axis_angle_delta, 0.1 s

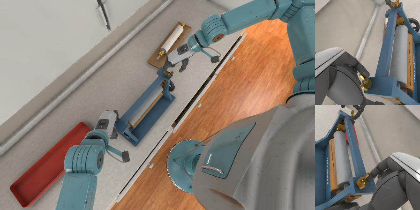R 459 -162 249, 7 8 -99, 64 76 11, 39, tips 15 10 124, 15 83 125, 6 44 75. L 488 169 249, 6 -8 -99, -63 77 -10, 38, tips 15 -9 124, 15 -82 126, 6 -44 74. Base. Camera 289 176 801, 21 -29 -93, -79 -61 1

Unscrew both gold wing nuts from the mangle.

right position: -1.4 1.3 0.0; rotation: 0.13 -0.90 -0.41 0.2; gripper: 3.9; thumb: 0.0 0.0 0.0; index: 0.0 0.0 0.0; middle: 0.0 0.0 0.0
left position: 1.5 1.1 0.0; rotation: -0.01 -0.97 -0.23 0.1; gripper: 3.9; thumb: 0.0 0.0 0.0; index: 0.0 -0.2 0.0; middle: 0.0 0.0 0.0
base: 0.0 0.0 0.0
